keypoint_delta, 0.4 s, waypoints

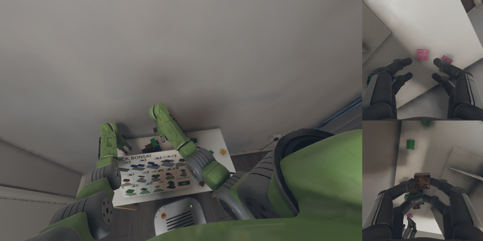R -104 738 405, 2 100 0, 43 -1 -90, 25, tips 19 -20 146, 18 20 147, -18 5 141, -18 -5 141. L -395 854 378, 1 100 0, -83 0 55, 43, tips 18 30 146, 18 -30 146, -18 -30 146, -18 30 146. Base. Camera 911, 0 81 59, 100 0 0

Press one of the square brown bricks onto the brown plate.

R402519476503500485494500513t500531485i502457474m500476485r500524484 L500500500503501497496501502t500500500i500500500m500500500r500500500 B500500500
